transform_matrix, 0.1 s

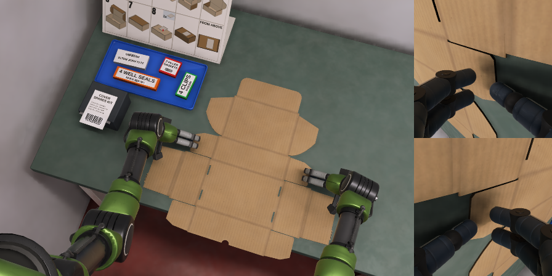R 602 -190 873, 23 67 -71, -21 74 64, 12, tips 0 -14 145, 12 15 147, -12 15 147. L 601 186 873, 23 -67 -70, 21 74 -64, 13, tips 0 15 145, 12 -15 147, -12 -15 147. Base. Camera 140 -11 2218, 34 11 -94, 30 -95 0
right matrix: -0.950 -0.210 0.229 0.602 -0.003 0.743 0.669 -0.190 -0.311 0.636 -0.707 0.873; gripper: 0.012; thumb: 0.000 -0.014 0.145; index: 0.012 0.015 0.147; middle: -0.012 0.015 0.147
left matrix: -0.951 0.209 0.230 0.601 0.001 0.741 -0.671 0.186 -0.311 -0.638 -0.705 0.873; gripper: 0.013; thumb: 0.000 0.015 0.145; index: 0.012 -0.015 0.147; middle: -0.012 -0.015 0.147
base: 0.000 0.000 0.000

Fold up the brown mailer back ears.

right matrix: -0.952 -0.208 0.226 0.600 -0.003 0.742 0.670 -0.181 -0.308 0.637 -0.707 0.871; gripper: 0.014; thumb: 0.000 -0.016 0.146
left matrix: -0.951 0.208 0.229 0.600 0.001 0.742 -0.671 0.177 -0.309 -0.638 -0.706 0.872; gripper: 0.014; thumb: 0.000 0.016 0.145
